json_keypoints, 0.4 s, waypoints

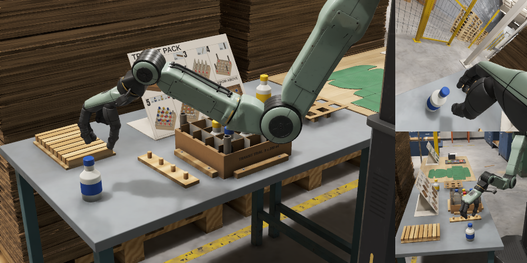R 512 477 162, 11 7 -99, 85 50 13, 42, tips 19 25 149, 31 87 150, 9 86 150, -13 48 80. Base. Camera -815 994 780, 78 -48 -39, -53 -85 -2
{"arm": {"points": [499.1, 469.1, 281.2, 485.7, 461.6, 158.2, 538.9, 493.0, 166.2], "thumb": [19.0, 25.1, 148.9], "index": [30.6, 86.6, 150.2], "middle": [8.6, 86.3, 149.5], "ring": [-13.2, 48.5, 79.6]}, "base": [0.0, 0.0, 0.000]}

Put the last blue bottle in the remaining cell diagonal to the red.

{"arm": {"points": [496.6, 505.0, 268.6, 484.5, 498.4, 145.4, 537.6, 529.4, 154.2], "thumb": [19.2, 25.8, 148.9], "index": [30.6, 85.8, 150.2], "ring": [-13.2, 48.5, 79.4]}}
